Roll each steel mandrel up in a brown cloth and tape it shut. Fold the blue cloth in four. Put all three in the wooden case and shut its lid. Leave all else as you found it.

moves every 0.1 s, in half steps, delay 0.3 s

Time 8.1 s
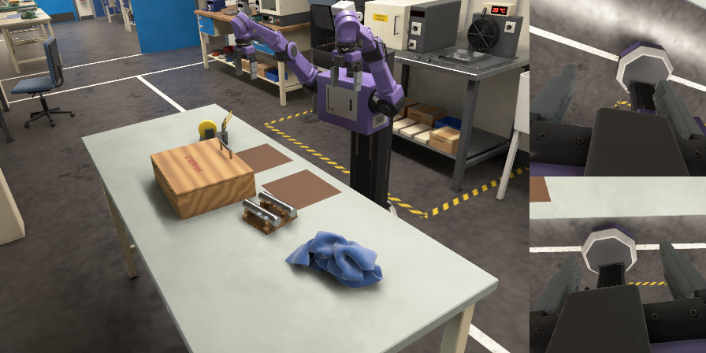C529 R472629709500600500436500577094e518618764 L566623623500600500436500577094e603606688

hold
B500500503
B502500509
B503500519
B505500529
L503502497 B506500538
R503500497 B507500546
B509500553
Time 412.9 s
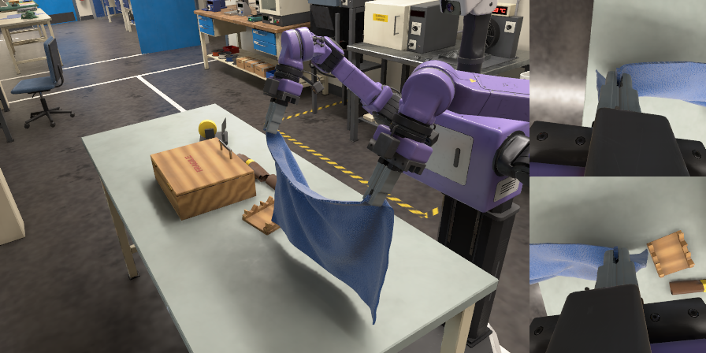C529 R497605495462587469451510587004e545583587 L543607412455588482452493588004e648581430

R489474491 L500470492498496507500
R494482493499498504500 L498480494
hold
L500496500500498500500
hold
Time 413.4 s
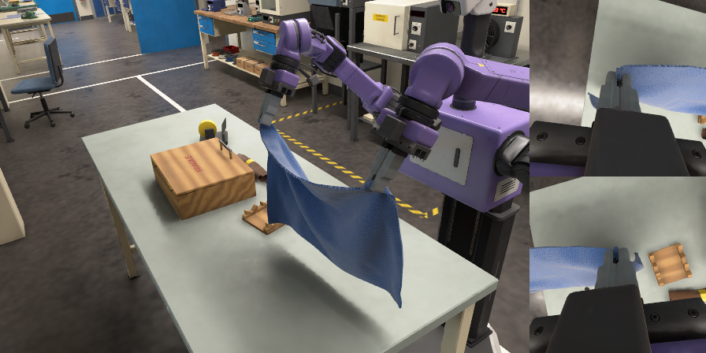C529 R494598492459585467449509586004e546582583 L543599410451585479450492586004e648580431

hold
L500500500
hold
hold
R500498500
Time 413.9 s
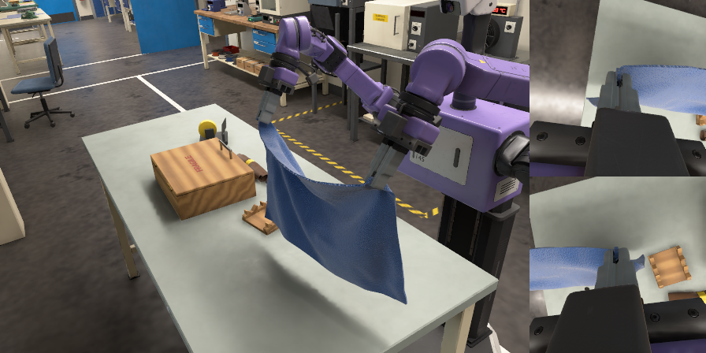C529 R493598492458584466449509585004e546582583 L543598410451585479449492586004e648579432

R500498500500500500500 L500500500
hold
hold
hold
hold
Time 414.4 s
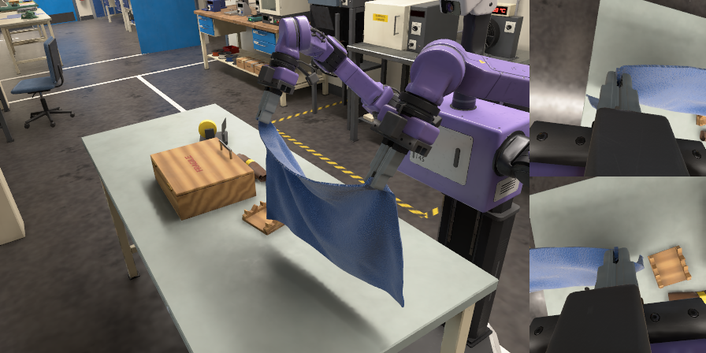C529 R493597492458584466449509586004e546582583 L542598410451585479449492586004e648579432

hold
hold
hold
hold
hold
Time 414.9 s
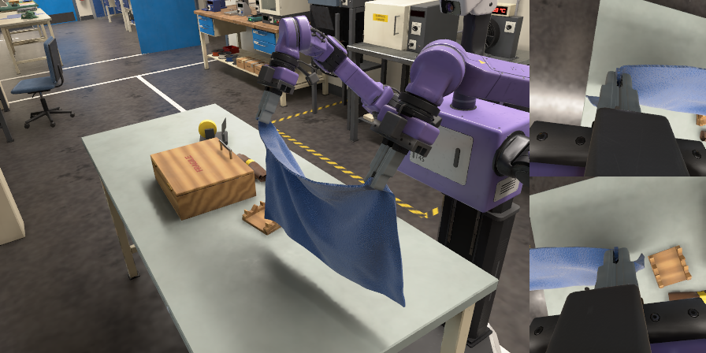C529 R493597492458584466449509586004e546582583 L542598410451585479449492586004e648579432

hold
hold
hold
hold
hold
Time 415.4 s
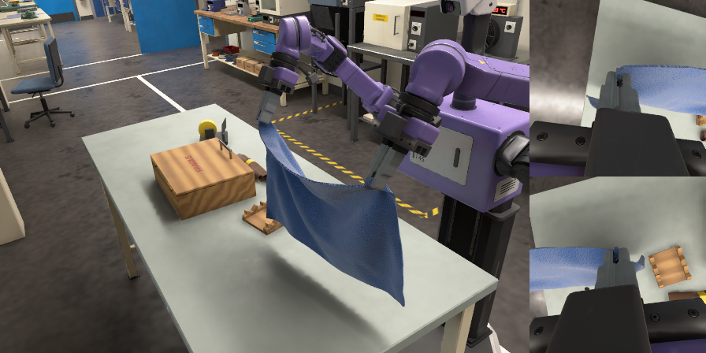C529 R493597492458584466449509586004e546582583 L542598410451585479449492586004e648579432

hold
hold
hold
hold
hold
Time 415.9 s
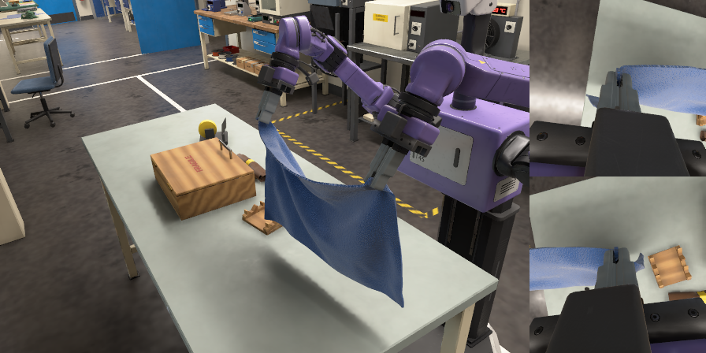C529 R493597492458584466449509586004e546582583 L542598410451585479449492586004e648579432

hold
hold
hold
hold
hold
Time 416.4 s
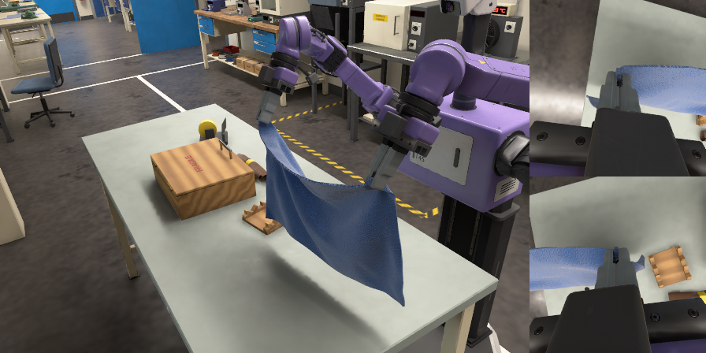C529 R493597492458584466449509586004e546582583 L542598410451585479449492586004e648579432

hold
hold
hold
hold
hold
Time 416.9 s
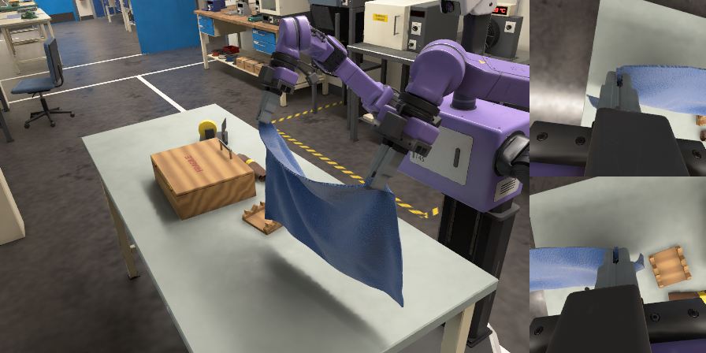C529 R493597492458584466449509586004e546582583 L542598410451585479449492586004e648579432

hold
hold
hold
hold
hold
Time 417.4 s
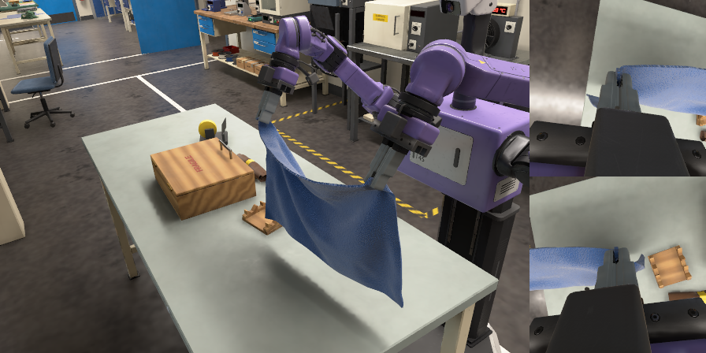C529 R493597492458584466449509586004e546582583 L542598410451585479449492586004e648579432

hold
hold
hold
hold
hold
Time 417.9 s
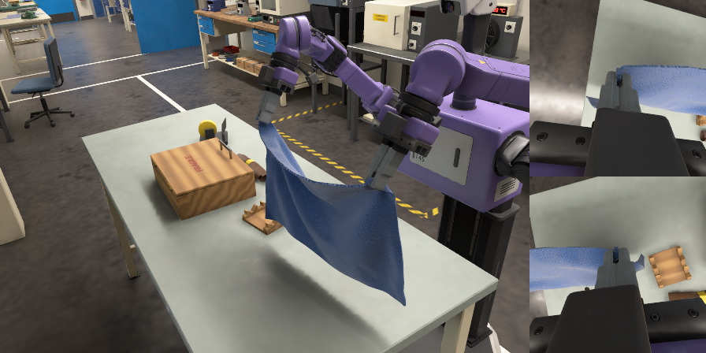C529 R493597492458584466449509586004e546582583 L542598410451585479449492586004e648579432

hold
hold
R503508503 L504508501
R505516505502500499500 L508514500501500498500
R508522506 L513520501
R509522508503500497500 L515522500503500495500e511510488
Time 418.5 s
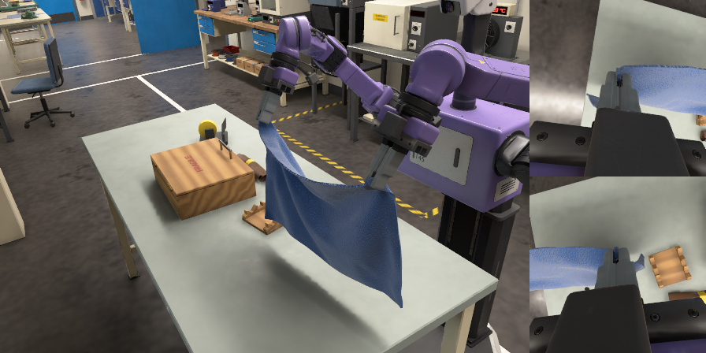C529 R493597492458584466449509586004e546582583 L542598410451585479449492586004e648579432

R511526509503500497500 L515526502
R513528511505498496500e492510515 L516528504503500495500
R514532513505498496500 L520530503503500495500
R516534514505498495500 L522532504503500495500
R519538515505500495500 L525538507502500493500
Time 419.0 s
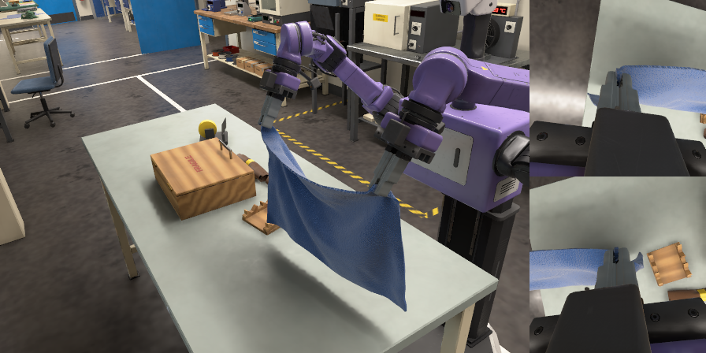C529 R495602494459585468449508586004e545582586 L545603410453586480449492586004e651581429

R524540518505500495500 L529540508502500493500
R529544521505500495500 L534544511504500493500
R534546524504498493500 L539546514504500493500
R539550526505498490500 L543550519505500490500
R541552528505498490500e494512531 L546552522505500490500e533518484
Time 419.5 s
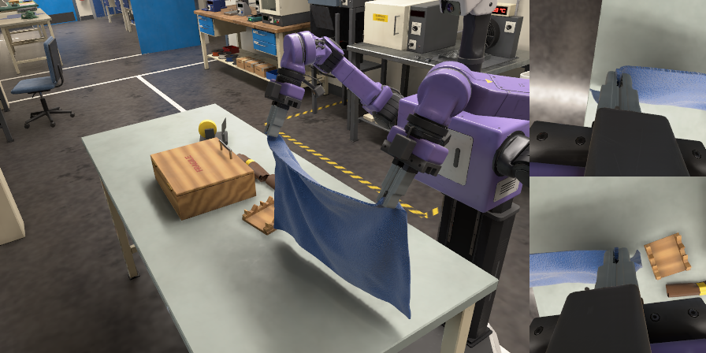C529 R499610497462588471449507586004e544584591 L550611411456588481449493586004e656583427

R546556529507500490500e494514531 L547554526507500490500
R548558530507498490500 L550558529507500490500
R552562531507498490500 L552562531507500490500e535532477
R555564532507498488500 L555564532507500488500e534540474
R557564534507498488500 L555564534507500488500e531550468
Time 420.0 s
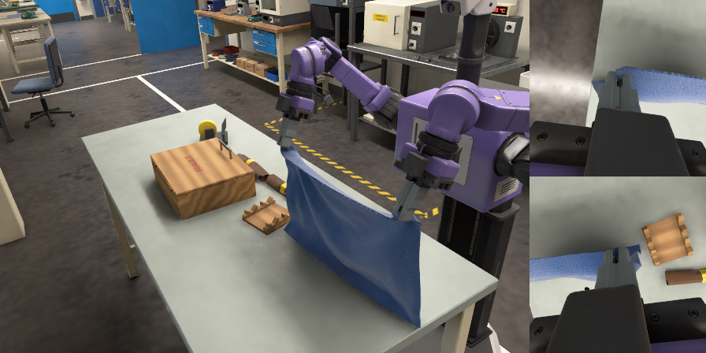C529 R507621502468591474449507586004e543586598 L559622415462591485449493586004e664586424

R557566534509500487500 L555566534507500488500e529548471
R557568534509500487500 L555566534507500488500
R557568534509498487500 L557568532508500485500e527542480
R555568534509498487500 L555568534508500485500e526546480
R554566535508498485500 L555566532508502485500e524546481
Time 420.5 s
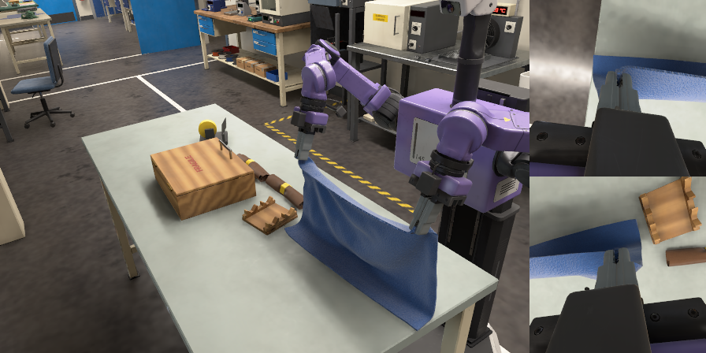C529 R519635509476594478449507586004e543589605 L571636422469594490449493586004e671596418

R553564533508498485500 L553564533509502487500
R553560533509498487500 L552560531509500487500
R552558531507498490500 L550558529507500488500
R550554529507498490500e494518514 L550554529507500488500
R546550529505498490500 L546550529505500490500
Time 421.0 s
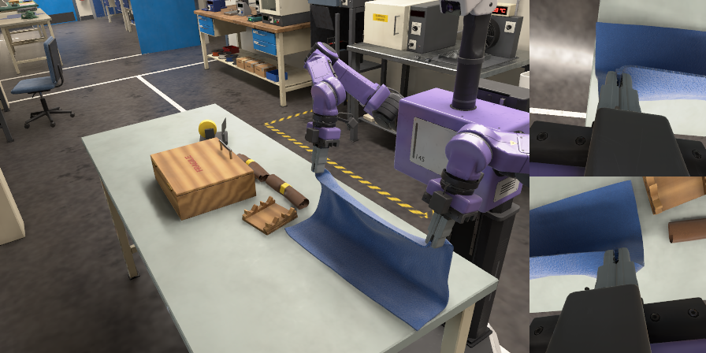C529 R531650516485598483449507586004e542592610 L583650429478597496449493586004e677605414

R543546527505500490500 L543546527505500490500e519538493
R540542524506500492500 L540540524505500490500e516542491
R538538523506500492500 L537536521505500490500
R535532519506498492500 L535532519504500493500
R530528518504498493500 L530530518504500493500
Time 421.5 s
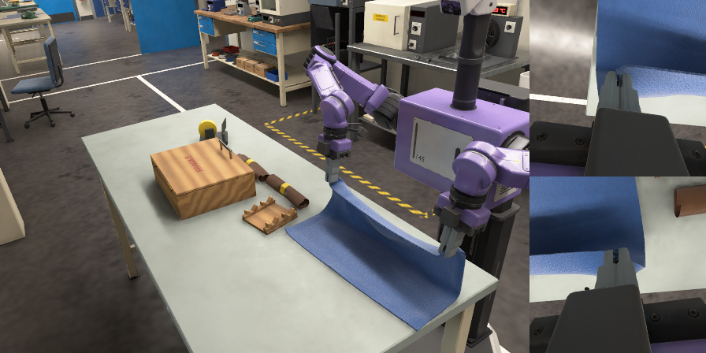C529 R541661523492599488449507586004e541595613 L593661436486599500449493586004e682613413

R528526517504498493500 L528526517504500493500
R525522516504500493500 L525522516504500493500
R523520514 L523518514
R522516512503500495500 L522516512503500495500
R520516513503498495500 L520514511503500495500
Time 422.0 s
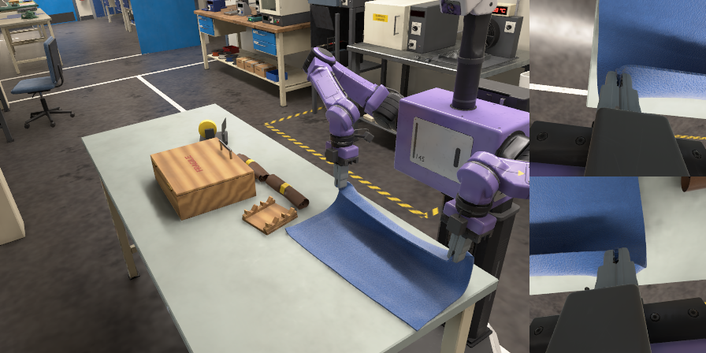C529 R548668527498600491449507586004e541597614 L600668440491600503449493586004e685618412

R518512512 L517514510503500495500
R510510507e496508501 L510510507
R505504503502500499500e496506501
hold
hold
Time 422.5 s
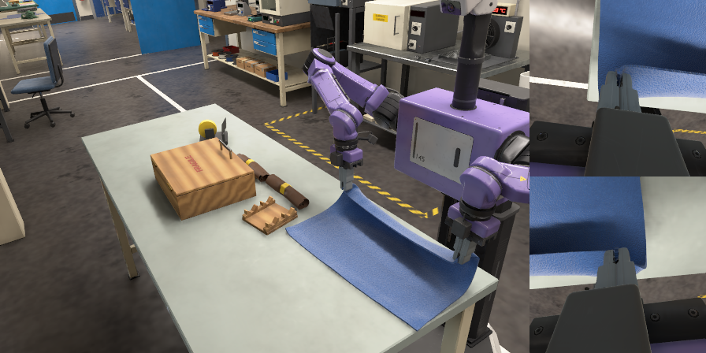C529 R552671529502600493449507586004e541598614 L604671442495600505449493586004e686621412

hold
R495498497 L497496497
R490496495 L492494494
R485492492 L490492493
R485492492500498500500 L487490491
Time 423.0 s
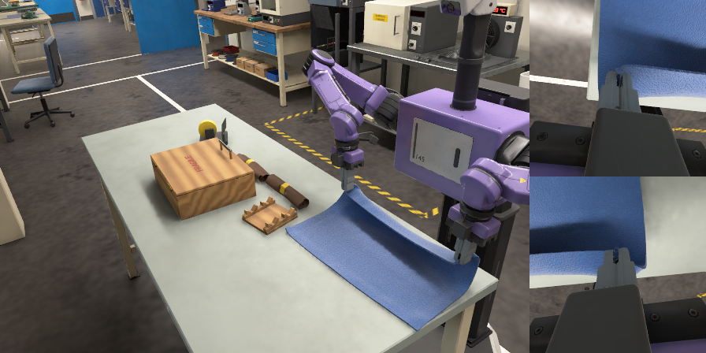C529 R553671529502600493449507586004e540598614 L604672442495600505449493586004e686621412

R482490488 L485490490499498502500
R480490487499498502500 L482488488
R475490486 L480490487
R470492484 L477492484498498501500
R467496480501498502500 L474494482
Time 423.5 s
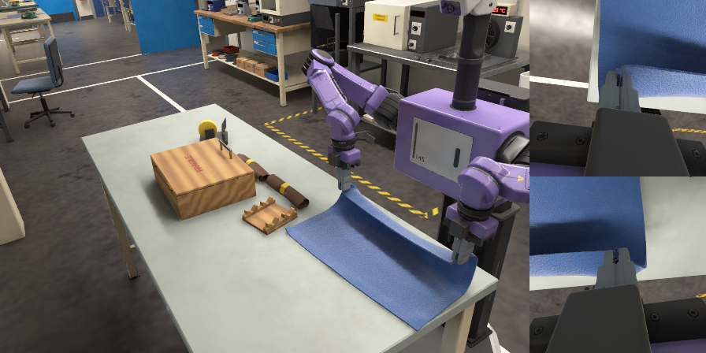C529 R549670527502600493449507586004e540597613 L601670440494600505449493585004e684618412

R462498477 L469498480498498501500
R457502475501498502500e487504477 L467502478498498501500
R455504473501498502500 L462506476498496501500
R451508473 L459508472
R448510471501498502500 L457512473498496501500
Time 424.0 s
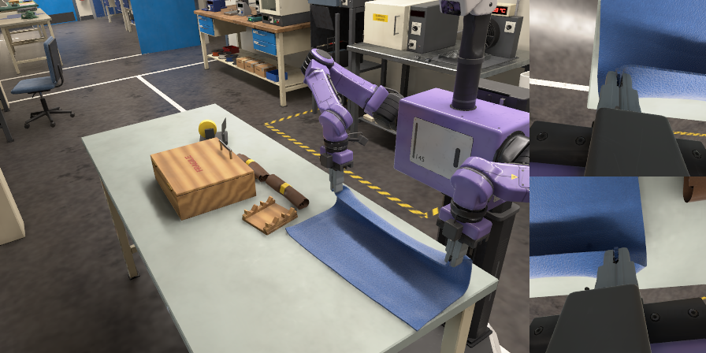C529 R542669523501600493448506585004e539597609 L596669436494600504448494585004e680613412

R448514469501498502500 L457516473
R449518467502498501500 L457520473499498498500e457490496
R449524469 L459526472499498498500
R449530469502498499500e481520462 L459530474499498498500
R451534473502496499500e479526464 L462534476499496498500
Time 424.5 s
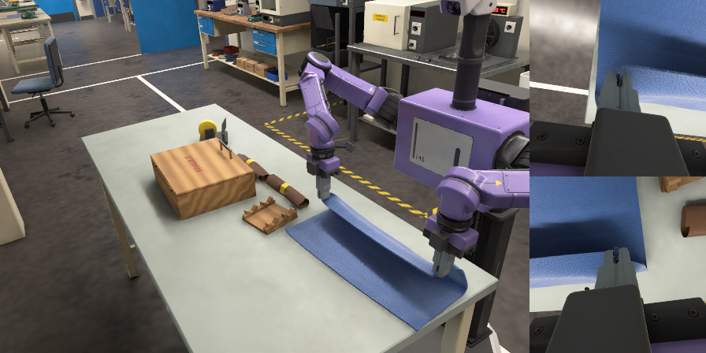C529 R531671516500600494447505584004e536598601 L586672431495600503446495584004e671608412

R453534474 L464534477
R457534475502498499500 L467534478499498498500
R462534476 L471534479499498498500
R465534479502498499500 L474532482
R467532480 L477532484499498498500
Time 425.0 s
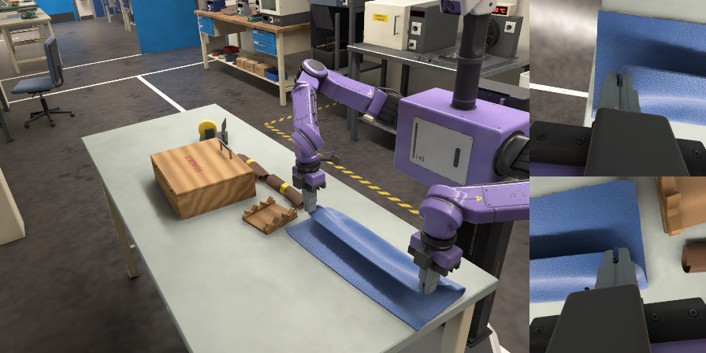C529 R521678510501600496446504584004e532602593 L578679425497600503445496583004e661607411

R470530484 L480528487
R475528486 L482526488
R478524490502498501500 L485522490500498500500
R483522490 L487520489
R485518490e494518485 L490518493
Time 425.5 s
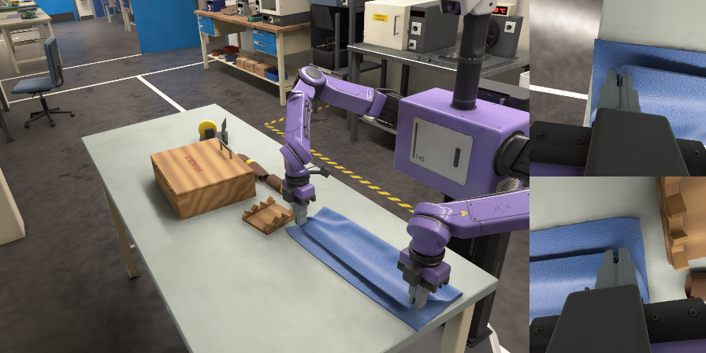C529 R514685506502600497445504583004e530606586 L573685422498600503444497583004e655608411

R485516492 L490516493
R488514493 L490512495
R490512495 L493510496
L495508497
R498504499
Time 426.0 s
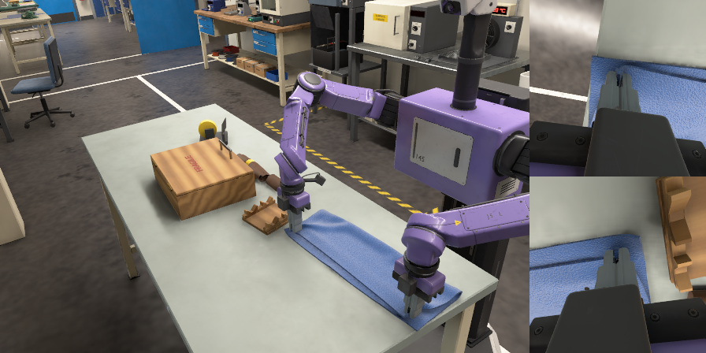C529 R510689504502600498444503583004e529609583 L570689420498600503444497582004e651609411

hold
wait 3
R495498497 L499496498
R490494495 L499494498
R485494490 L497494497
R480496489 L495496495
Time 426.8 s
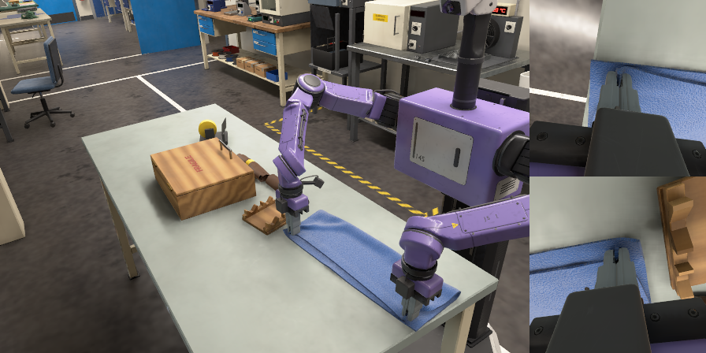C529 R510690503502600498444503583004e528610582 L570690420498600503444497582004e651609411

R480500489 L495500495
R483502490 L497502497
R487506491 L497506497
R490506495500500500512 L499506496499500498511
R492504500 L502504493
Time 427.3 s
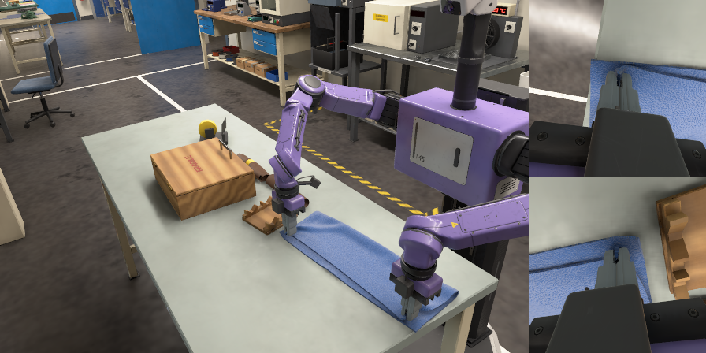C529 R506690501502600498444503583004e528610579 L569689419498600503443497582004e650609411

R493502506500500500510 L504502493500500500518
R493502512 L505500490e509510495
R493500512500500500508 L507500490500500500508
R493500512 L507500490
R493500510 L507500490
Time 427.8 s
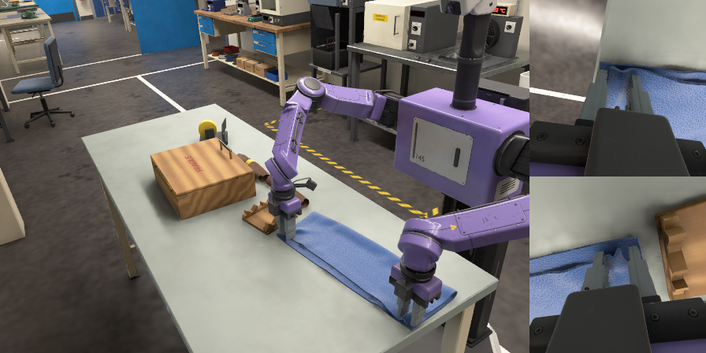C529 R504690501502600498444503583026e528611579 L569690418498600503444497582025e650610411

R495496510 L504496493
R497490505 L503490495
R499476502 L501476498
R500460500e505488509 L502460499
R500438500 L500438500
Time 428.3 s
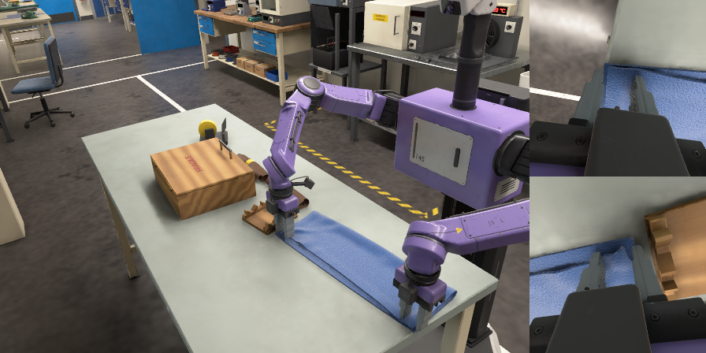C529 R503690503502600498445503583034e528611581 L571690416499600503443497582033e652610411

R502424499 L501424502
R502440499 L499440502
R502468499 L499466502
hold
hold
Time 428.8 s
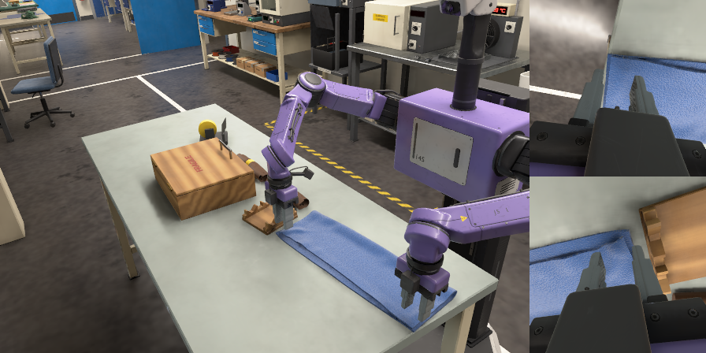C529 R503679503502600498445503583034e530606582 L571679416498600503443497582033e654606412

hold
hold
R501498502
hold
L502500501
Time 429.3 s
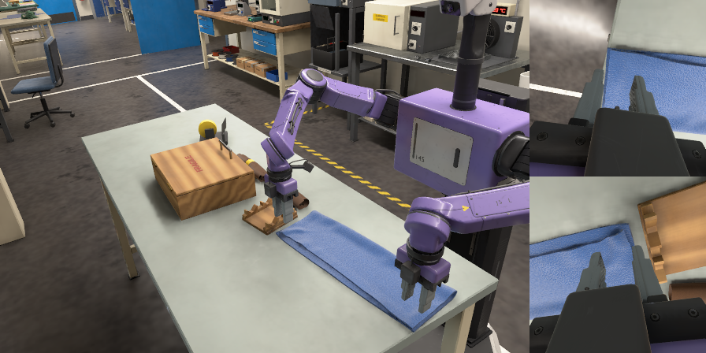C529 R503677503502600498445503583034e530606582 L570676416499600503444497582033e654605412

hold
R501498502
hold
L500500500
hold
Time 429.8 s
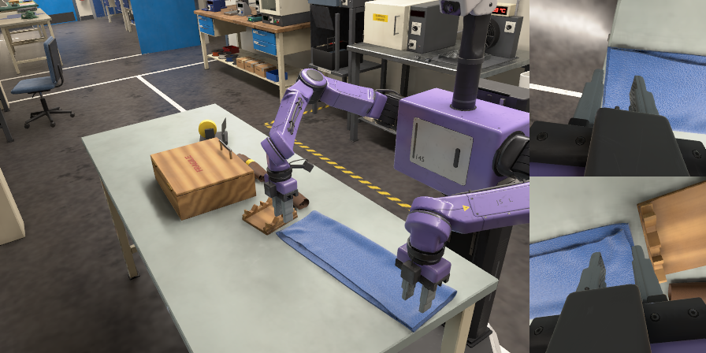C529 R503677503502600498444503583034e530606582 L571676416499600503444497582033e654605412

hold
R507500496498500499466 L503500503500500500510
R518500491493498496500 L509500508501500502500
R529500485490498495500 L516502512
R537500483487498491500 L520504513e523512493
R547498476485496490500e495512518 L523506516502500501500
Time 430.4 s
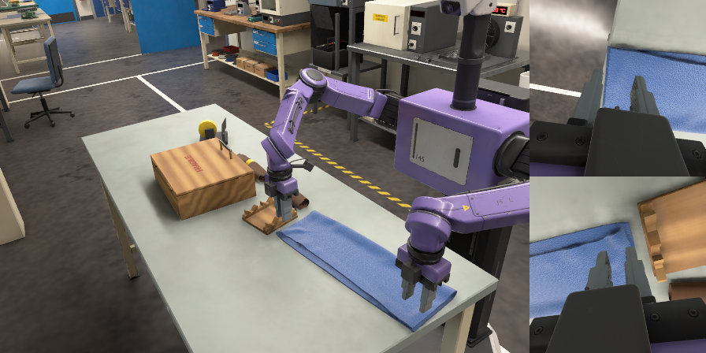C529 R504677503503600496444505583000e530605583 L571676416498600503444497582043e654605412

R556500470480496487500 L526510520505502503500
R564502463477496484500 L527514521
R570506459476496482500 L529518523503502503500
R575514456476494482500 L529526523502500501500
R574526454476494482500e490534507 L527532521
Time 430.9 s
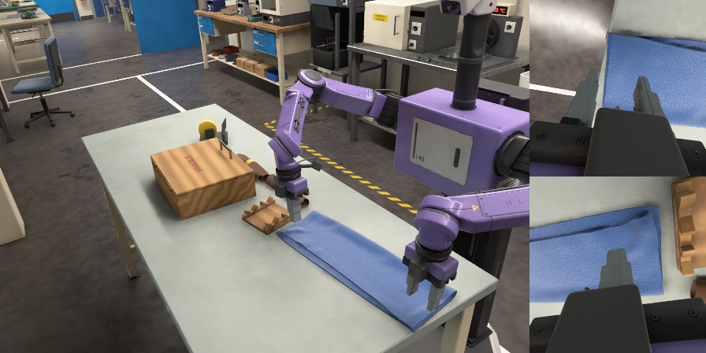C529 R514677497511598484443519580000e529608586 L576678420497600505444494583043e660608411

R566536460477494484500 L522536519
R551540469479496485500 L517536516
R536542479 L512532511
R523542487 L508526506
R514538492 L505520503
